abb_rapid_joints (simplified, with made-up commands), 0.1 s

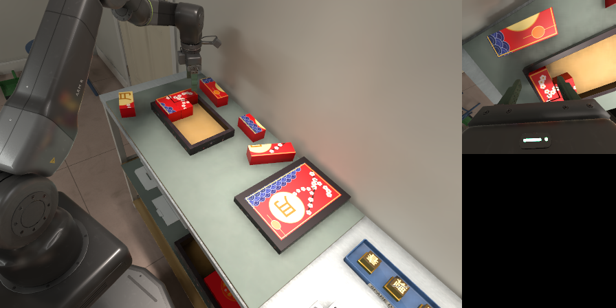R joints -20 63 48 0 70 58, 724 168 106, 0 0 -100, -62 -79 0, 75. Torso joints 479. Camera 54 -411 668, 60 33 -73, 57 -82 9
MoveAbsJ [-19.7,62.5,47.7,-0.2,69.5,57.9], v10, fine, tool0;
g_MoveTo 74.8;
Set_torso [479.5];

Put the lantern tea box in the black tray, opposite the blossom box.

MoveAbsJ [-18.7,64.7,43.1,-0.3,72.1,73.4], v200, fine, tool0;
